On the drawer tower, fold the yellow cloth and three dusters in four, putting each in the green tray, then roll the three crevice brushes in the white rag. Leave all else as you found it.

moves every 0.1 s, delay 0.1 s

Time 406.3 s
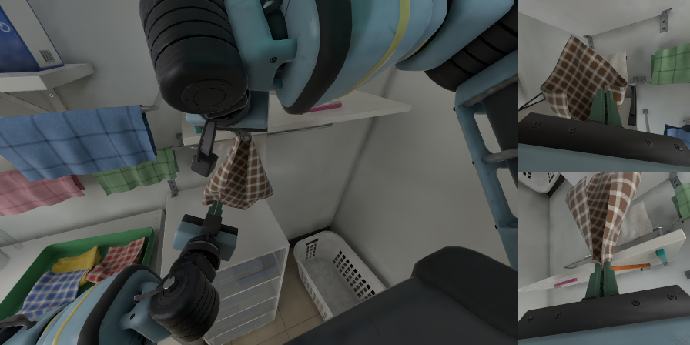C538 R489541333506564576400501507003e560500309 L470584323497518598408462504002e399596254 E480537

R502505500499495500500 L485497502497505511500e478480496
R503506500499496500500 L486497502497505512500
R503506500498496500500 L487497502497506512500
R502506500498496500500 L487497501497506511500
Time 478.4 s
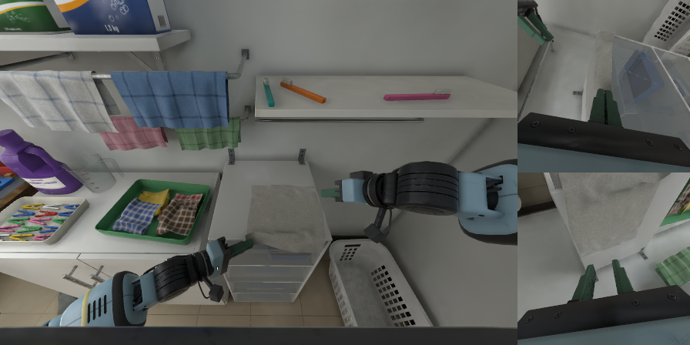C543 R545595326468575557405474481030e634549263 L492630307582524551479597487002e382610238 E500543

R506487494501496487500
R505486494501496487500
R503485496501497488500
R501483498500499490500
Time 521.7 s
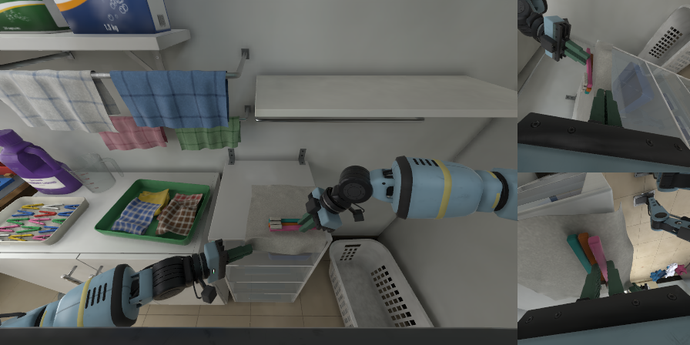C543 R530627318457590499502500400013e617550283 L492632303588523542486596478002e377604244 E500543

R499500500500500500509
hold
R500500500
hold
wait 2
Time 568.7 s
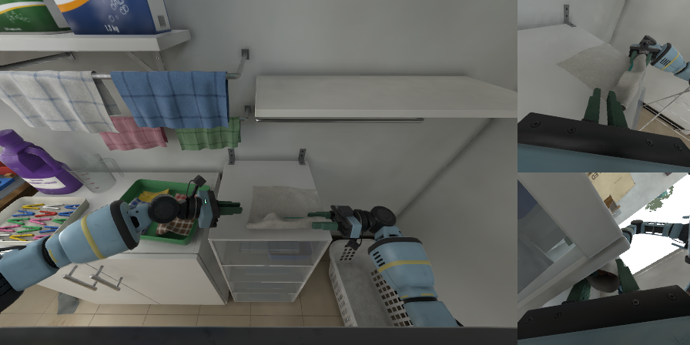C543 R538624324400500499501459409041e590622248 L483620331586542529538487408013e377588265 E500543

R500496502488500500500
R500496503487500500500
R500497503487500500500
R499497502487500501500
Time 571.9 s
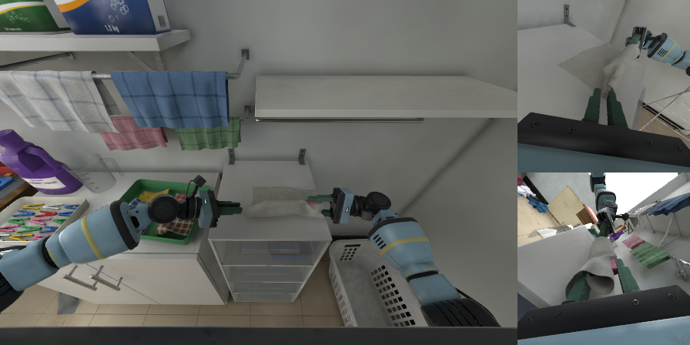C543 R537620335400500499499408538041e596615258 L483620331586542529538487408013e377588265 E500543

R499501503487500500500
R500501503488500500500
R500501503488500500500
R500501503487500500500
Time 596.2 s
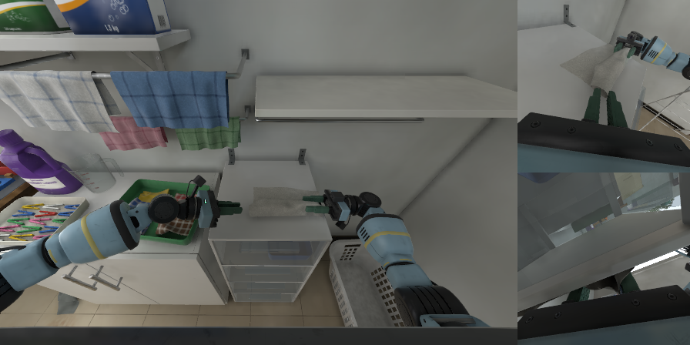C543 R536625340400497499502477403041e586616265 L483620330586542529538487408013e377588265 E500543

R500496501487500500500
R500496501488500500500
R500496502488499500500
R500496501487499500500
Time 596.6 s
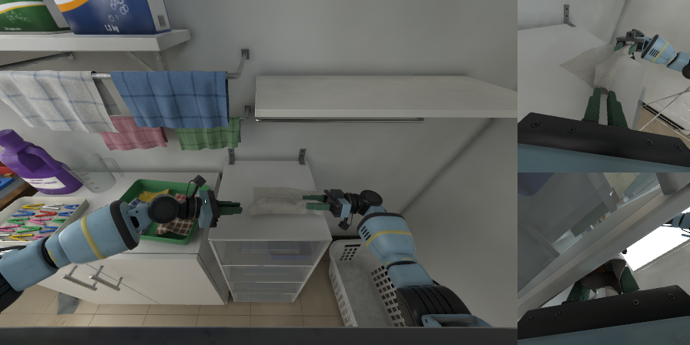C543 R536623341400498499502459409041e586615265 L483620331586542529538487408013e377588265 E500543

R500496501487500500500
R500496501488500500500
R500497501488500500500
R500497502487500500500
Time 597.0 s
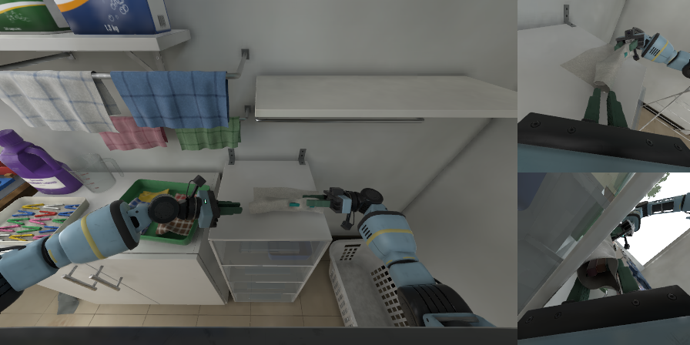C543 R536621341400498499502442418041e587615266 L483620331586542529538487408013e377588265 E500543

R500497501487500500500
R500497501488499500500
R500497501488499500500
R500497502487500500500
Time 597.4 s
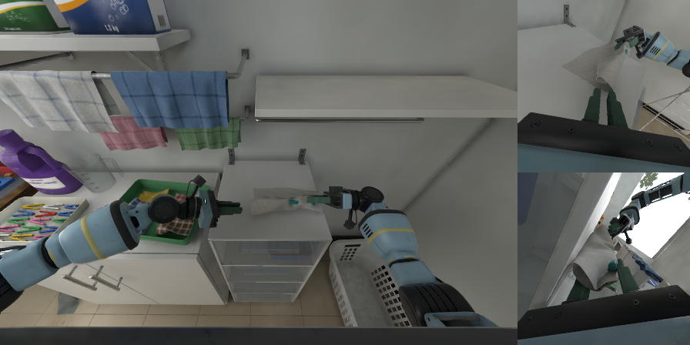C543 R536620342400498499502428431041e588614266 L483620330586542529538487408013e377588265 E500543

R500498501487500500500
R500499501487500500500
R500499501488500500500
R500498501488500500500
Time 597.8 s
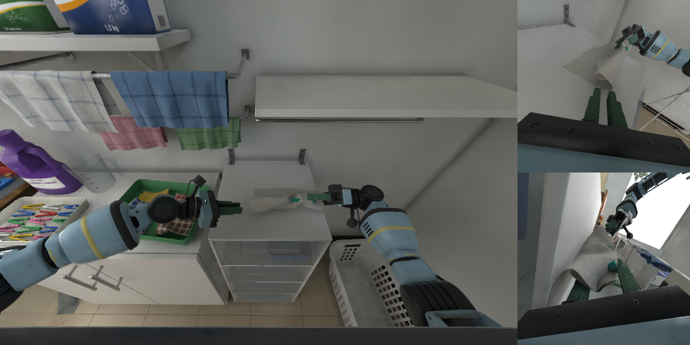C543 R536619342400499499502416446041e588613267 L483620331586542529538487408013e377588265 E500543

R500498501487500500500
R500499501487500500500
R500500501488500500500
R500500501488500500500e504497502
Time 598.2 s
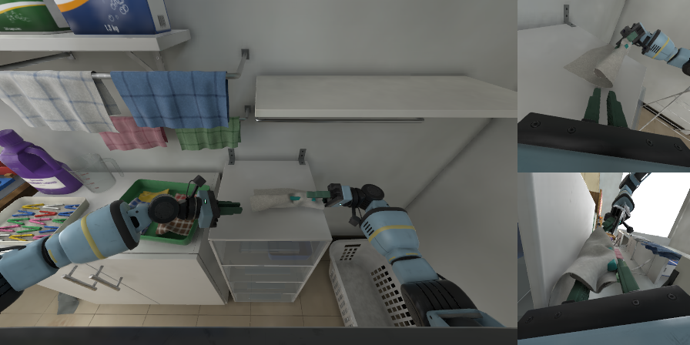C543 R536619343400499499501407463041e589613267 L483620330586542529538487408013e377588265 E500543

R500499501487500500500
R500499501487500501500
R500500501487499501500
R500500502487499500500
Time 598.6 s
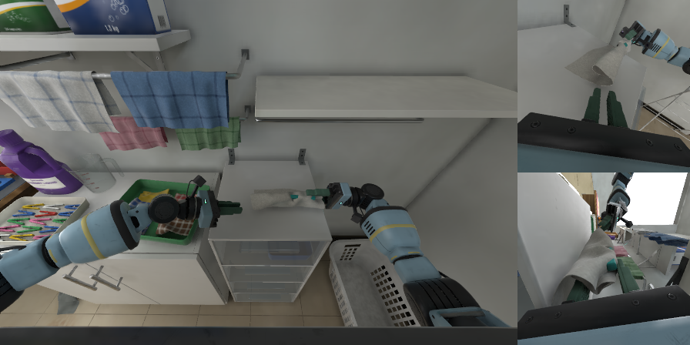C543 R536619343400499499501402481041e590612267 L483620331586542529538487408013e377588265 E500543

R500500501488500500500
R500500501488500500500
R500500500487500500500
R500500501487500500500
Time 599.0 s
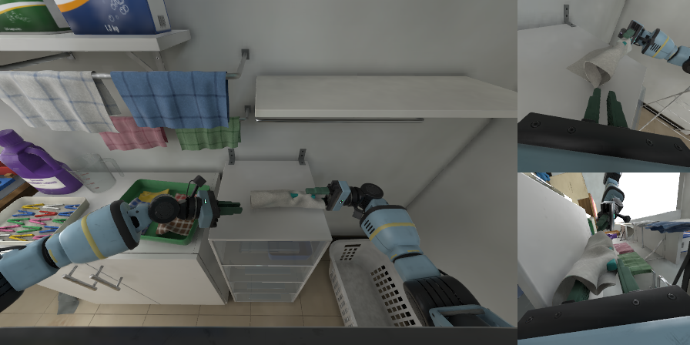C543 R536619344400499499501400500041e590611268 L483620331586542529538487408013e377588265 E500543

R500501501488500500500
R500500501488500500500
R501500501487500500500
R501500500487500500500
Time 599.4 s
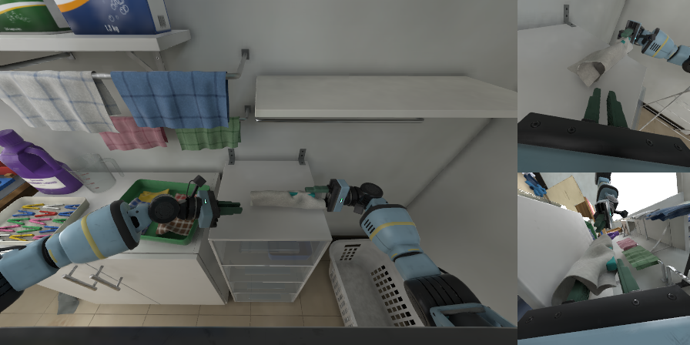C543 R536619344400499499500402519041e591611268 L483620331586542529538487408013e377588265 E500543

R500500500487500500500
R499500500488500500500
R499501501488500500500
R500501501488500500500
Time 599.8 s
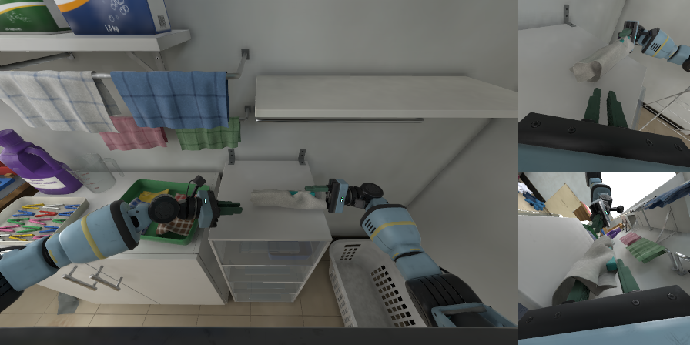C543 R536619344400500499500407537041e591611269 L483620331586542529538487408013e377588265 E500543

R500501500487500500500
R500501500487500500500
R500502500487500500500
R500502500487500500500
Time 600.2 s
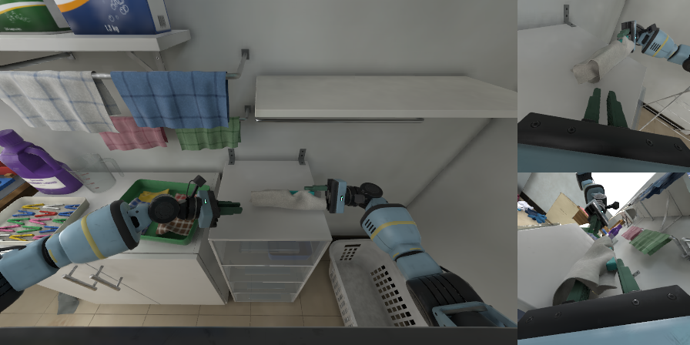C543 R536620345400500499499416554041e592610269 L483620331586542529538487408013e377588265 E500543

R500502500488500500500
R500502500488500500500
R500503500487500500500
R500503500487500500500
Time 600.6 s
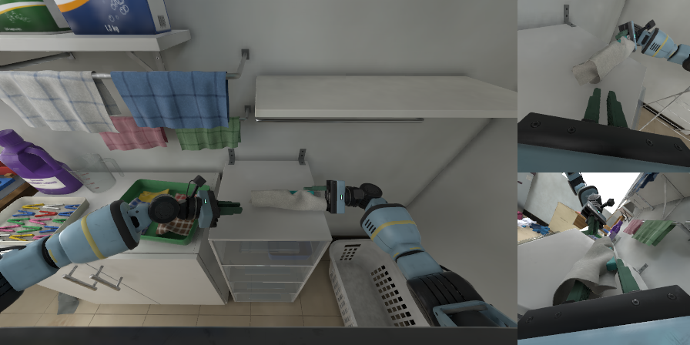C543 R536621345400500499499427569041e592610269 L483620331586542529538487408013e377588265 E500543

R500503500488500500500e504497501
R500503500488500500500
R501504500487500500500
R500504500487500500500
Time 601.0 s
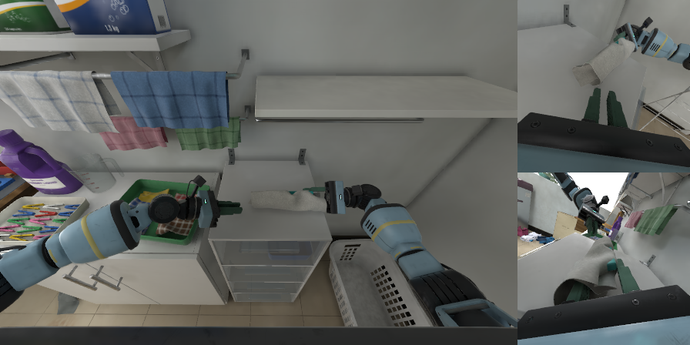C543 R536622345400501499499442581041e593609269 L483620331586542529538487408013e377588265 E500543

R500503500487500500500
R500503500488500500500
R500504499488500500500
R500504499487500500500
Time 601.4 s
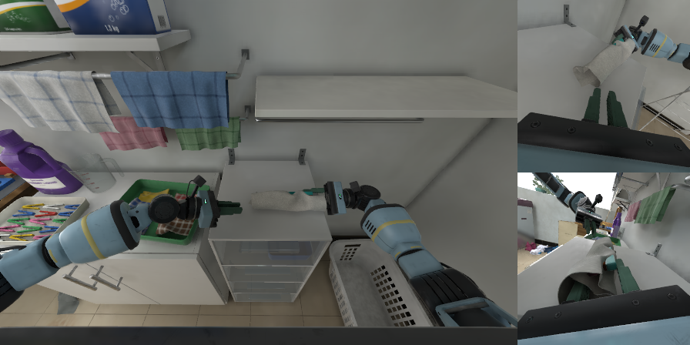C543 R536624345400501499498458591041e593609270 L483620331586542529538487408013e377588265 E500543

R500504499487500500500
R500504499487500500500
R500504499488500500500
R500504500488500500500
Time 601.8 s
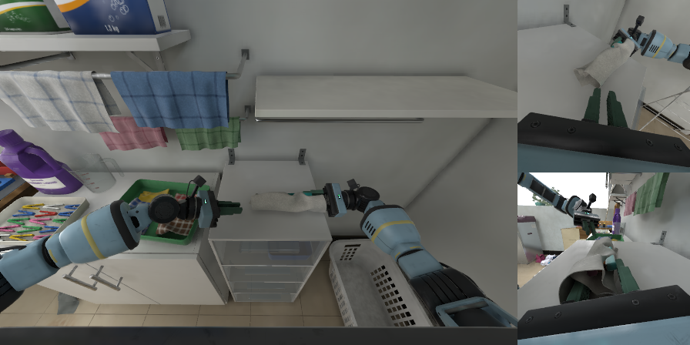C543 R536625344400501499498477597041e593609270 L483620331586542529538487408013e377588265 E500543

R500505500488500500500
R499504499489500500500
R499503499491501500500
R500502499494501500500
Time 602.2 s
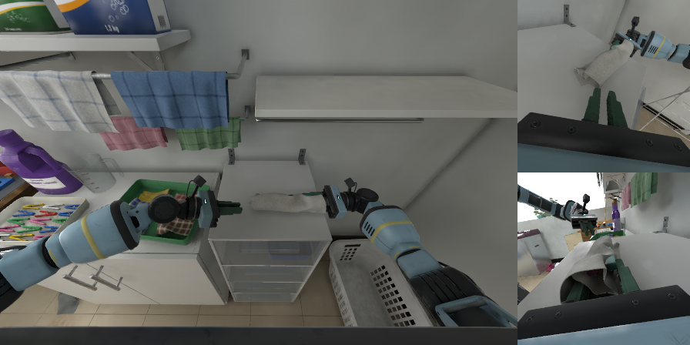C543 R536627344400501498498494600041e593608270 L483620331586542529538487408013e377588265 E500543

R500501500497500500500
hold
R500500500
hold
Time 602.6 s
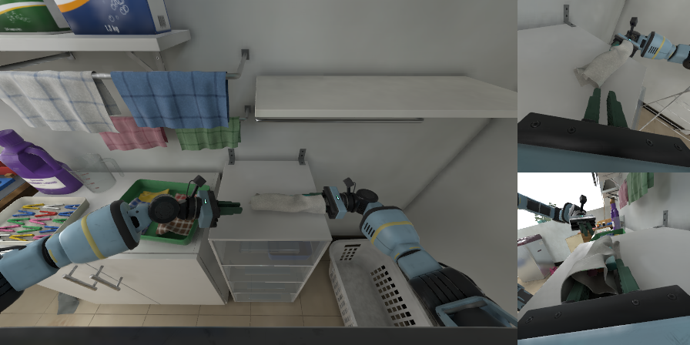C543 R536628344400502499499500600041e593609270 L483620331586542529538487408013e377588265 E500543

hold
R500499500502500500500
R500498500505500500500
R500496499508500500500
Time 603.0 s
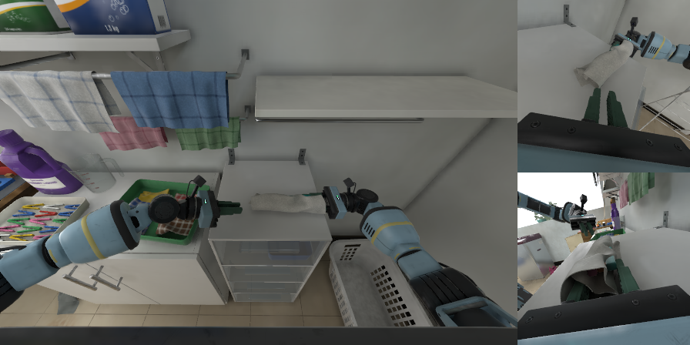C543 R536628344400502499499498600041e593609270 L483620331586542529538487408013e377588265 E500543

R500495499510500501500
R500495499512500501500
R500495499513500501500
R500496498513500500500
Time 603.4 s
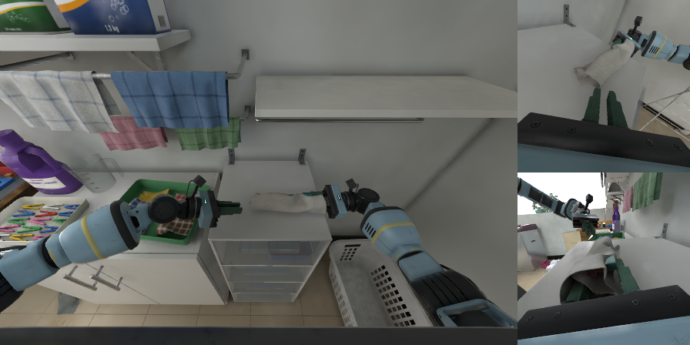C543 R536626344400501499499482598041e594609269 L483620331586542529538487408013e377588265 E500543

R500496498512499500500
R500495498512499500500
R500495498513500501500
R500496498513500501500
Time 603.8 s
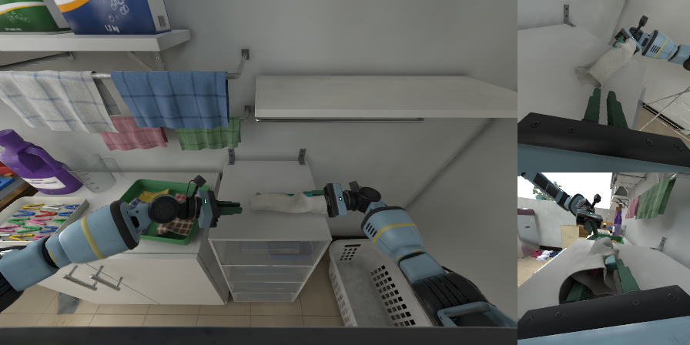C543 R536624343400501498498464593041e594610268 L483620331586542529538487408013e377588265 E500543

R500496498513500500500
R500496498513500500500
R500496497512500501500
R500496497512500501500e504501497
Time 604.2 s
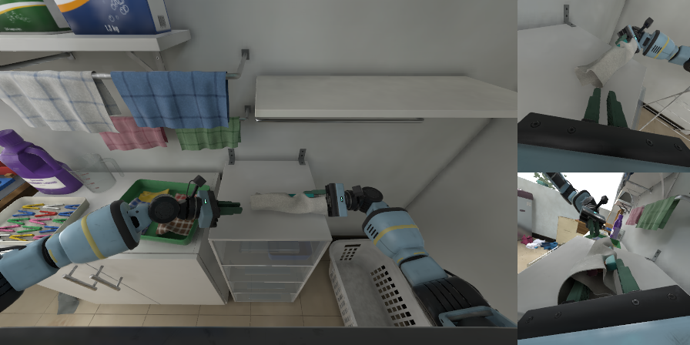C543 R536622342400501499499446584041e594611267 L483620331586542529538487408013e377588265 E500543

R500497497513500500500
R500497498513500500500
R500496498513500501500
R500497497513500501500
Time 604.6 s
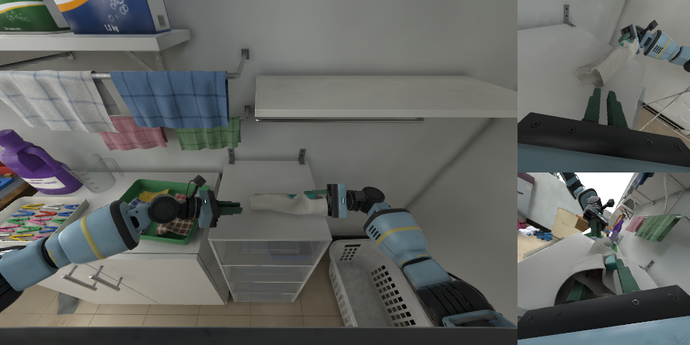C543 R536621341400500499499431573041e595611265 L483620330586542529538487408013e377588265 E500543

R500498496513500500500
R500498497512500500500
R500497497512500500500
R500497497513500500500
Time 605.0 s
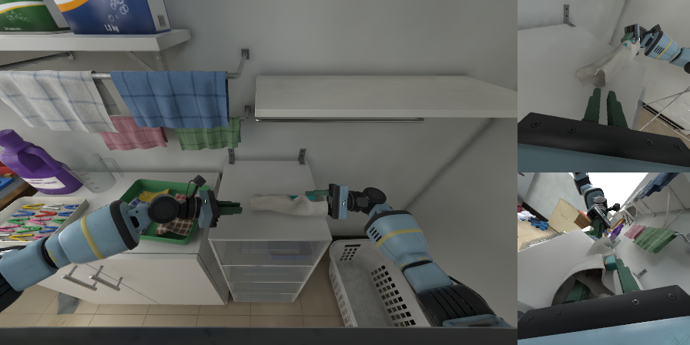C543 R536620339400500499499419558041e595612264 L483620330586542529538487408013e377588265 E500543

R500498497513500501500
R500499497513500501500
R500499497513500500500
R500499497513500500500
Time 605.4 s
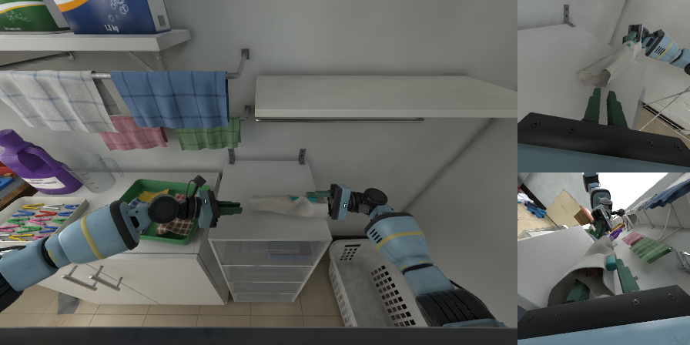C543 R536619338400500499500409541041e595613262 L483620330586542529538487408013e377588265 E500543

R500499496512500501500
R499499496512500501500
R499500497513500500500
R500500497513500500500
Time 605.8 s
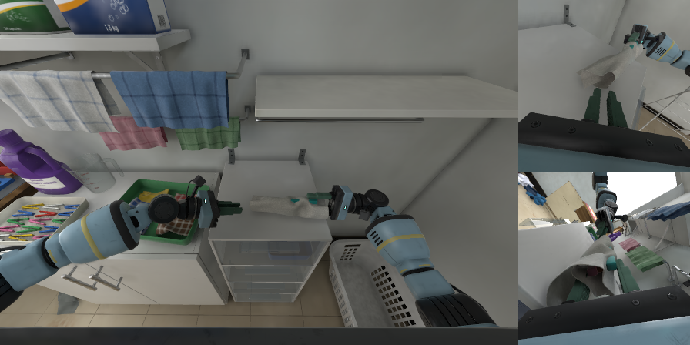C543 R536619336400499499500403524041e594615260 L483620330586542529538487408013e377588265 E500543

R500500497513500500500
R500499496513500501500
R500500496512500501500
R500500497512500500500
